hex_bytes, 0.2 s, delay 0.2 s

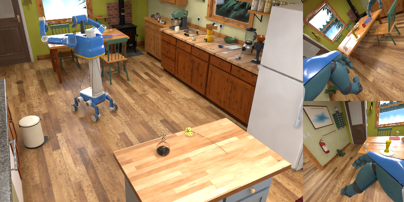R -1234 977 4278, -56 64 -52, -59 14 80, 75, tips 15 2 125, 21 92 125, 4 92 125. L -1526 969 3946, 0 100 0, 12 0 -99, 18, tips 17 -24 106, 17 -70 108, 7 -44 74. Base. Camera 1276, 0 47 88, 100 0 0

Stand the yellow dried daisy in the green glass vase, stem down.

7FC8027FD80080080037B8008008008008008008008008008047FC7FF800800800D0B80080080080080080080080080057481987D
